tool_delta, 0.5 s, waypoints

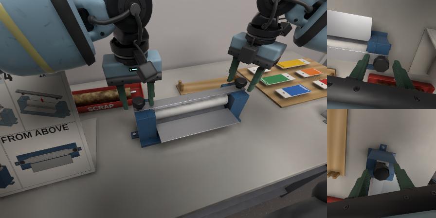R 225 260 374, 0 100 1, 66 1 -75, 52. L -63 260 286, -1 100 1, -98 -1 -22, 52. Base. Head -16 45. Camera 393, 0 70 71, 100 0 0

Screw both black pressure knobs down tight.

R501505469501501497500 L505502469502499497500 B500500500 E500500
